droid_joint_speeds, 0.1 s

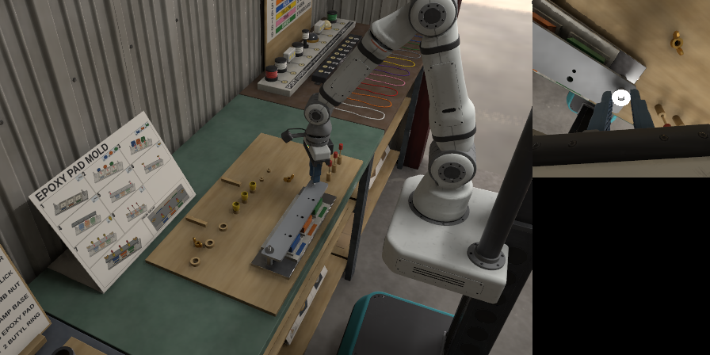R joints -7 13 134 1 33 -29, 414 44 100, -1 0 -100, 58 -81 -1, 23. Torso joints 512. Base. Camera 96 1122 986, 31 -71 -63, -92 -40 0

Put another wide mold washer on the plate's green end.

[0.00, 0.06, 0.01, 0.00, -0.06, 0.00, 0.84, 0.000, 0.000, 0.000, 0.00]
